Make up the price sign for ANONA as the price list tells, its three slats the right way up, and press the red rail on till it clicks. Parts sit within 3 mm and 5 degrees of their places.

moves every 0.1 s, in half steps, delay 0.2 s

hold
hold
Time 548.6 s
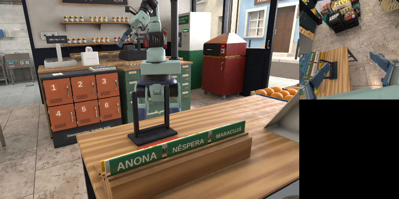C516 R467507519451573452445517582138e506416631

Re487500501
Re479502502
hold
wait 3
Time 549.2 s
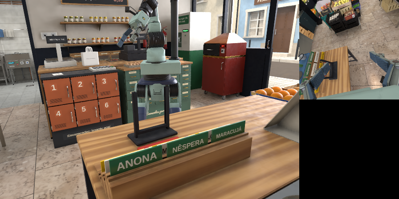C516 R467507519451573452445517582138e503417632

B505500500
B516500500
B530500500
B543500501
B552500501
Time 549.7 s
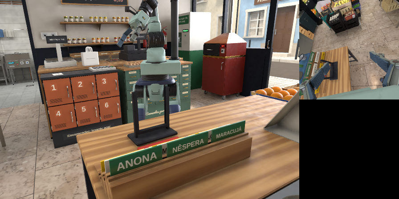C516 R467507515451573452445518582138e503417625

B558500501
B561500501
B561500501
B556500500
B550500500
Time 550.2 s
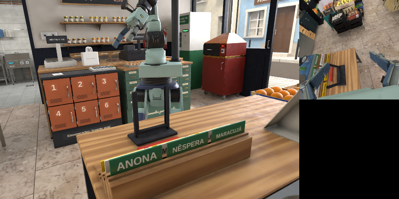C516 R465507484452573452445517582138e501417594

B540500501
B529500501
B516500500
hold
hold
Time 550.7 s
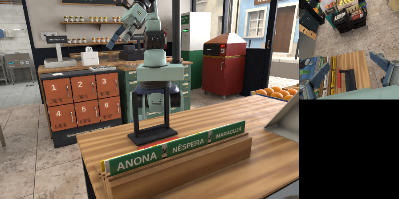C516 R464507461452573452445517582138e500417574

hold
hold
hold
hold
R508500486501502498460
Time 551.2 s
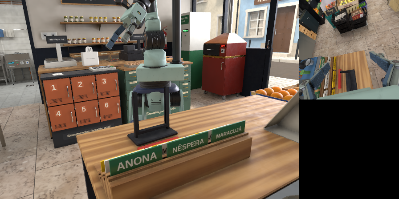C516 R464507461452573452445517582138e500417574

R519500470505504496460
R540506448510506493460
R558512433514508488460
R574524428516506484460
R585534430516504484460
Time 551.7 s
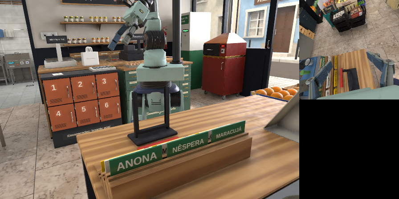C516 R470508453453577458449515585111e503415559

R590540437514502483460
R592546443516502482460
R595552450516500482460
R593556456514498481472
R593560463514498481500
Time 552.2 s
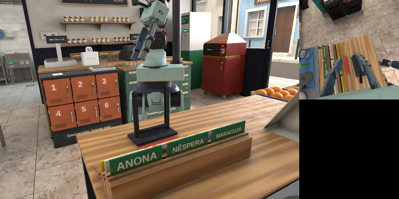C516 R494518435464589473454508589038e513418531

R594562469514498481500
R593566473514498481500
R592568478514498481500
R590572481512498479500
R587576486512498479500
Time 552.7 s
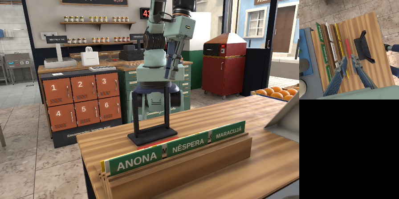C516 R519535426480597486454503589018e519427510

R579580490511498481500
R572586493510498483500
R558590498508500486500
R542586503505500489500
R522566504502500494500
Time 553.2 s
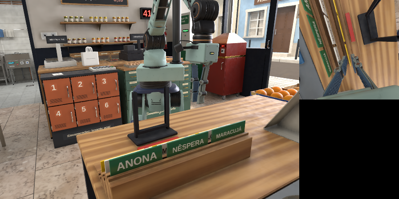C516 R542558422496600498453500588018e523441493

R508546503
R500524503
hold
hold
R500498500501500498500
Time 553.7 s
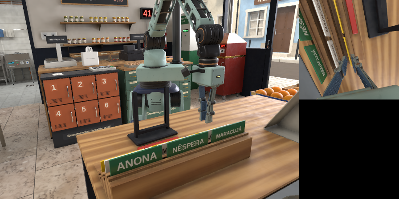C516 R546572423499600500453500588018e525446489

hold
hold
hold
hold
R498522496499502502500
R496542495498504503500
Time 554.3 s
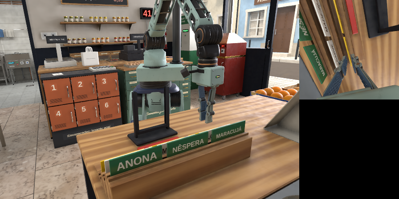C516 R546572423500600500453500588018e524446489

R497554493498504503500e519526484
R495554494e516528482
R496550495
R495542497
R497524500
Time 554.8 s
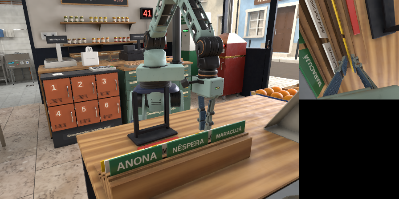C516 R545584422498600499455500590018e527454483

hold
hold
R500498500498500499483
hold
R500500500
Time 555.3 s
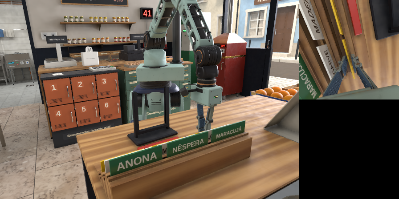C516 R544588422498600499455500589018e527455482

hold
hold
hold
hold
hold
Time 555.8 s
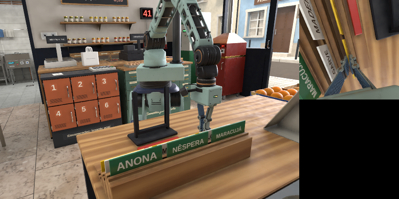C516 R544588422499600498455501589004e527455482

R500482500
R498462499
R493438503
R486422509
R468412521502500501500
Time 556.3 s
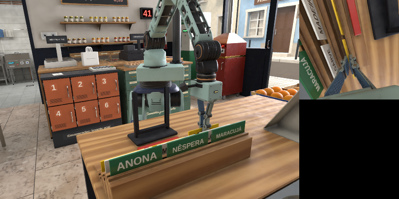C516 R544580422499600498455501589004e526450485

R452414529502498501500
R445416532
R443418535502498501500
R443418535
R440420536502498501500e476454564
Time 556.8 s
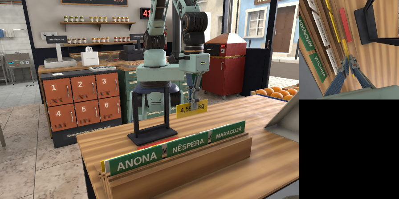C516 R531557429499600498455501589004e517434500

R435428539
R431434544502498501500
R423444546
R419454548502498501500
R418468549
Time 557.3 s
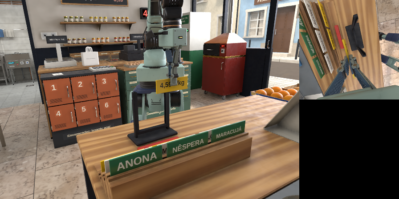C516 R515539440499600498453501588004e510424515

R422480547502498501500
R439490537
R458498524
R479500512
hold
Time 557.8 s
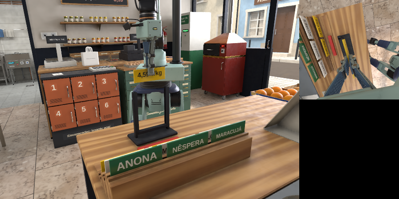C516 R495532452499600498452501588004e504418530

hold
hold
R507502483
R512506469
R514512463500502500500
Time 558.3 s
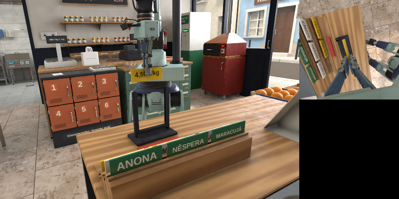C516 R495532452498600498452500588004e504418529

R515516466
R510520480
R503524492
R501524498
R500526500
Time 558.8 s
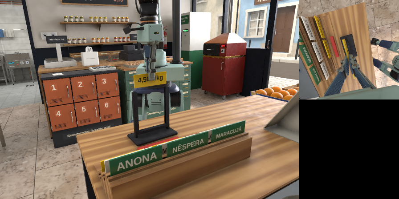C516 R497537445498600499453500588004e505421521

R500528500
R500534500
R500550500
R500568500
R501576498
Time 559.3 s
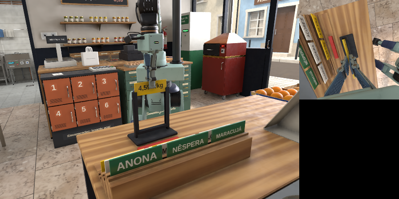C516 R497547445498600499453500588004e504423516

R501580498
R501580498498502499500
R501580498e502534450
R501570498e504534454
R501558498500500500500e500530463
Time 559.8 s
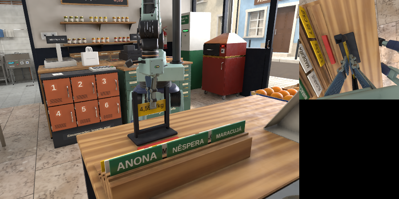C516 R497569445499600499453501588004e503432502

R501542498
R501528498
R501514498
hold
hold
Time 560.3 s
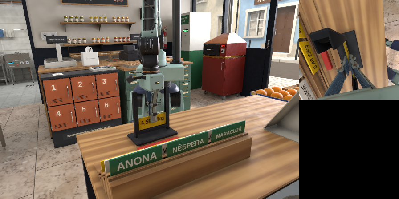C516 R497580445499600499453500588004e503437495

R501500498500500500514
R501500498500500500512
R500500500
R499496502
R499480502
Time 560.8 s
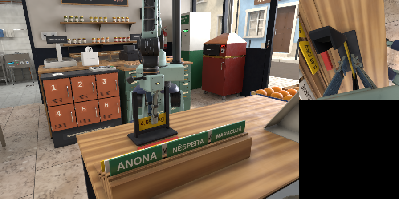C516 R497580445499600499453500588020e503437495

R499460502
R499434502
R500410500
R500396500
R500394497
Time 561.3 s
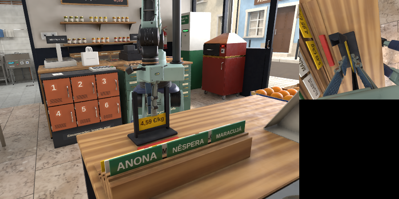C516 R497566445499600498453501588018e503430505

R504398488500500503500
R510408475499500504500
R520438455496500509500
R526474437495500514500
R532510422494502515500e537528448
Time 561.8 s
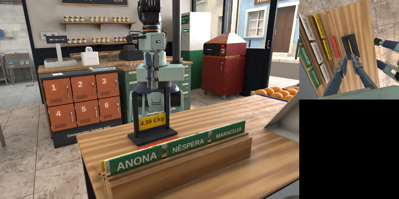C516 R500540439495600496453501588018e506423516

R534534411492502519500
R537548411488502523500
R536556412483502527500
R535562414483502527500
R533562416484502526500
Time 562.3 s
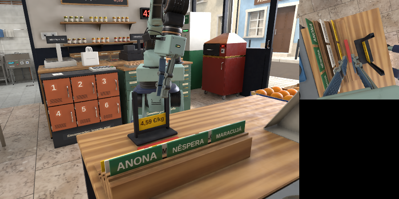C516 R509549416475596488455500589018e519435499

R532562417485502524500
R529558425486500522500
R523546440488500516500
R515532459492500511500
R507516480
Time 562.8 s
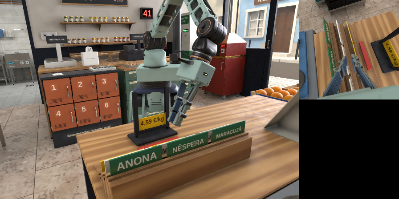C516 R517564395456587478456500590018e536456485

hold
hold
hold
R497516498497498500500
R495534497
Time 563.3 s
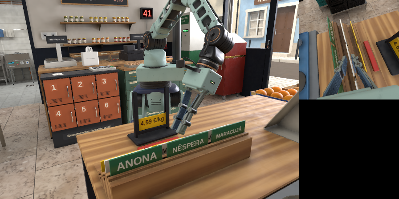C516 R518565393454586477456501590018e538459484

R495544497
R494546495
R495542497e510526490
R497536498
R500520500
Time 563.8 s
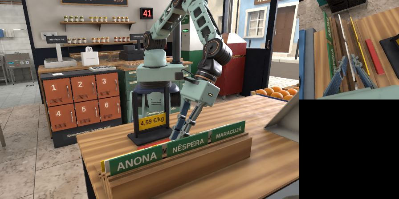C516 R517576392454585475455501589018e539466481

R500506500498500499500
hold
R500498500500500500482
hold
hold
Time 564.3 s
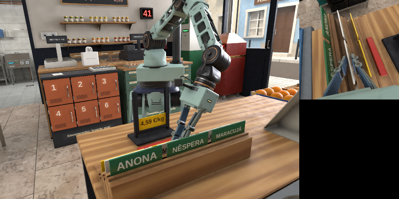C516 R517579392454585475455502589018e540467480

hold
hold
hold
hold
hold
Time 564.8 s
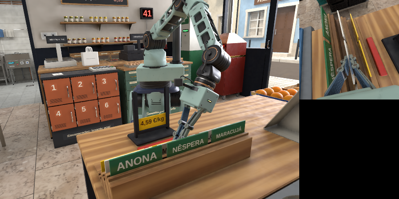C516 R517579392454585475455502589004e540467480

R500484500
R499464502
R497440508
R493426520
R486420539500498500500
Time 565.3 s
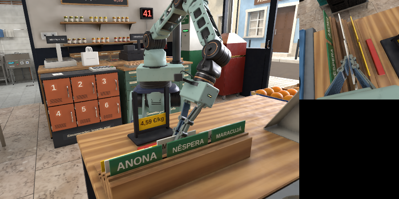C516 R516572393454585475455502589004e539462482

R478422558502498501500
R473426569
R473430572
R471434575
R470436577503500502500
